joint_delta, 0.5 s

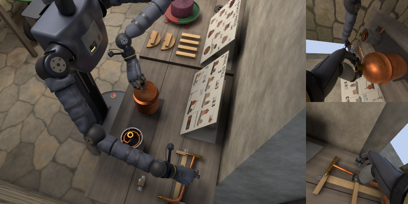R joints 38 28 -17 52 56 -44 -9, 700 -341 69, 12 30 -94, 99 -3 12, 32, tips 15 24 125, 24 70 125, 7 70 125, -10 40 66, -22 39 60. L joints 98 16 -107 135 35 -68 46, 372 -60 271, 52 10 -85, -18 98 0, 20, tips 16 -28 124, 24 -63 125, 6 -63 125, -10 -43 56, -22 -42 51. Torso joints 753. Base. Camera 680 -607 1217, -21 43 -88, 94 34 -6

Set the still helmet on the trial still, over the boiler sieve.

R499501500502500500501501t500500500i500500501m500500500r500500500l500500500 L481496486498468493506485t501481494i498511497m500508497r500500500l500500500 B500500500
